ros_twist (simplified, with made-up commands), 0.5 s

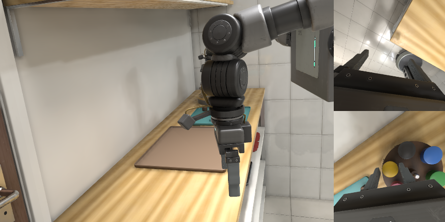R 454 -778 130, 28 -19 -94, -57 -82 -1, 53. L 480 540 182, 0 0 -100, 0 -100 0, 110. Base. Camera 549 1155 504, 8 -96 -27, -99 -5 -10

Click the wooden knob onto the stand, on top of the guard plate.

right_twist: {linear: {x: 0.018, y: 0.135, z: 0.020}, angular: {x: 0.00, y: 0.00, z: 0.26}}
right_gripper: {position: 0.044}
left_twist: {linear: {x: 0.000, y: 0.000, z: 0.000}, angular: {x: 0.00, y: 0.00, z: 0.00}}
left_gripper: {position: 0.110}
cmd_vel: {linear: {x: 0.000, y: 0.000}, angular: {z: 0.000}}
